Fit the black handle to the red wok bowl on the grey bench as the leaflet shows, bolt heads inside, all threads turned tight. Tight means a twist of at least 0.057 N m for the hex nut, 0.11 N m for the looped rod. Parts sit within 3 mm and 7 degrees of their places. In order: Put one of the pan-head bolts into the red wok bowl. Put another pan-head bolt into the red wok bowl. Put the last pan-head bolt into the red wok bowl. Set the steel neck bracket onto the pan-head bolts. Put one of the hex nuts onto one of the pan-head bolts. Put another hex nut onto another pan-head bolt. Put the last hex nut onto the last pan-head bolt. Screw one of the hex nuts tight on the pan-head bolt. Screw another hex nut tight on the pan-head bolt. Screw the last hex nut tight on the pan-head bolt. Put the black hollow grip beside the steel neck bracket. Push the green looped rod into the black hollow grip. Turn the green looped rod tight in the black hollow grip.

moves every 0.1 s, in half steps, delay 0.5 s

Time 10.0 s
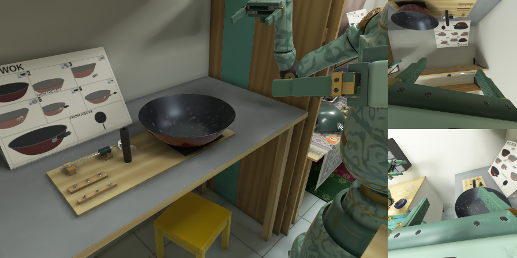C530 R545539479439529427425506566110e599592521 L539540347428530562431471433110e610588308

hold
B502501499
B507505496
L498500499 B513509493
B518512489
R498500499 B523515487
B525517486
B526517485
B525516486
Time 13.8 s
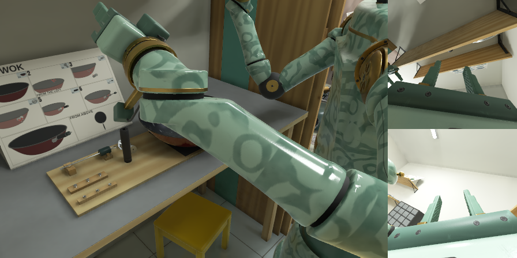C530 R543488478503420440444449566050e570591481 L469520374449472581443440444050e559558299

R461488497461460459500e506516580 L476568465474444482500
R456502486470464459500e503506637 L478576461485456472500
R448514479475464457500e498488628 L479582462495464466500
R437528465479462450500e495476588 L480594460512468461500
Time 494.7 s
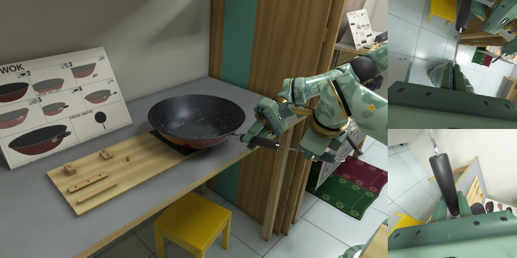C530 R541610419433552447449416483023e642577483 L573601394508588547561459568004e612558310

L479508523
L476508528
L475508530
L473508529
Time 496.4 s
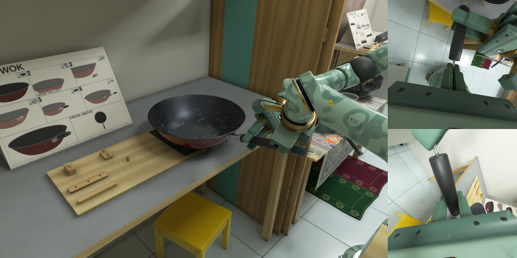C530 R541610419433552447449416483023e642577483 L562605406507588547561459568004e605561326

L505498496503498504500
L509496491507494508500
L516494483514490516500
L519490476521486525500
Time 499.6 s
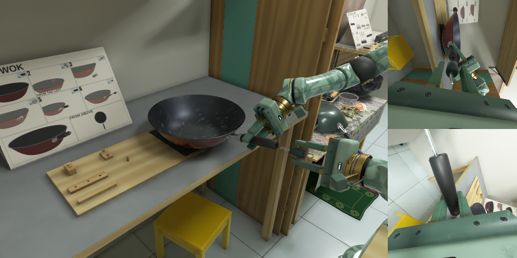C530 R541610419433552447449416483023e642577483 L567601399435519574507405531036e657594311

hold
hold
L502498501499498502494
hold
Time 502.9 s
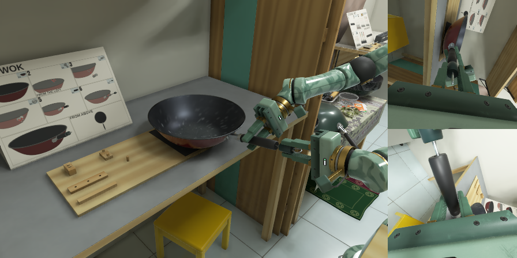C530 R541610419433552447449416483038e642577482 L561602404435524572484403518022e655599323

R483506520
R478508525
R477508526
R482504522
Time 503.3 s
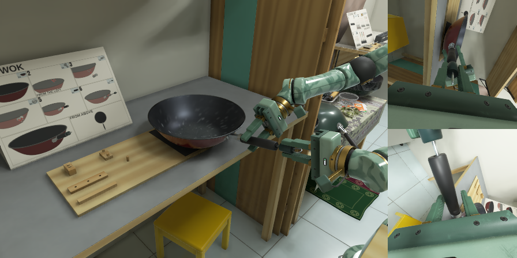C530 R541610419433552447449416483038e641577482 L561602404435524572484403518022e655599323

R487504516
R494502508
hold
hold
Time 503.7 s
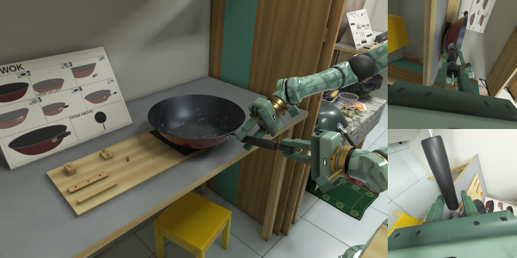C530 R538612423433552447449416483038e640575482 L561602404435524572484403518022e655599323

R502498501500500500472
hold
hold
hold
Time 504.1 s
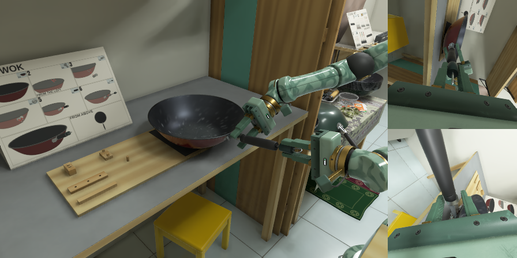C530 R534613427433552447449416483038e638573481 L561602404435524572484403518022e655599323

hold
hold
L499500502
L498500504
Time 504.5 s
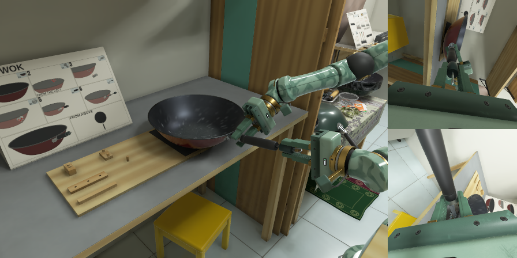C530 R534613427433552447449416483023e638573481 L561602404435524572484403518022e655599323

L498500504
L499500502
L499500502
hold
hold
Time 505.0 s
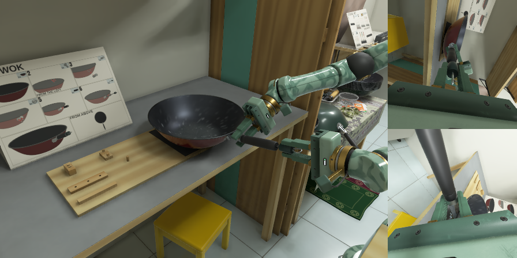C530 R534613427433552447449416483023e638573481 L561602405435524572484403518022e655599323

hold
hold
hold
L500500500
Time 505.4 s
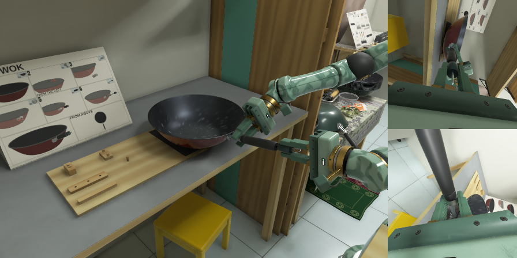C530 R534613427433552447449416483023e638573481 L561602405435524572484403518022e654599323

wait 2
L500498500
hold
L499498502
hold
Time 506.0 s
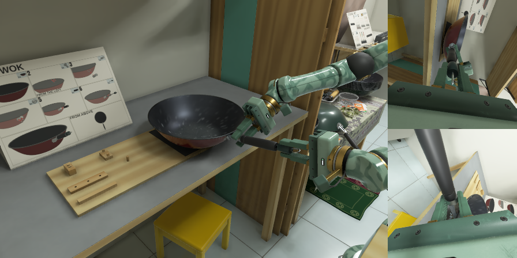C530 R535613427433552447449416483023e638573481 L560603405435524572484403518022e654599324

L502498501
L502498501
L502498501
hold
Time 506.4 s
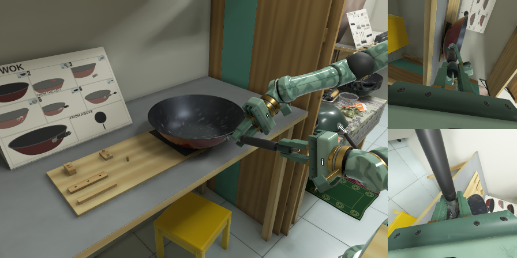C530 R535613427433552447449416483023e638573481 L560602405435524572484403518022e654599324

L502500501
hold
L500500500
hold
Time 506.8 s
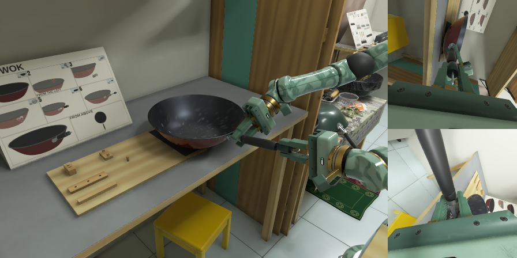C530 R535613427433552447449416483023e638573481 L560602406435524572484403518022e654599324

hold
hold
L500498500
hold
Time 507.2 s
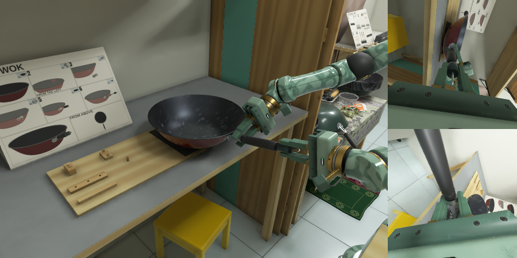C530 R535613427433552447449416483023e638573481 L560603406435524572484403518022e654599324

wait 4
L499498502
hold
hold
L498500504
hold
L500498500500500500500
hold
hold
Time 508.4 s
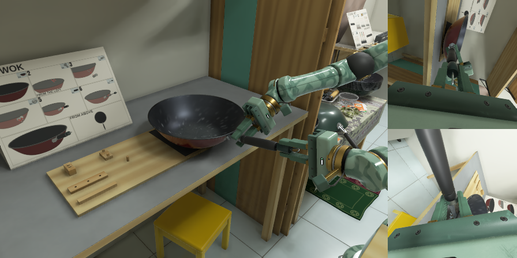C530 R534613427433552447449416483023e638573481 L560602406435524572484403518022e653599324

hold
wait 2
L503498499
L505498498502500501500
hold
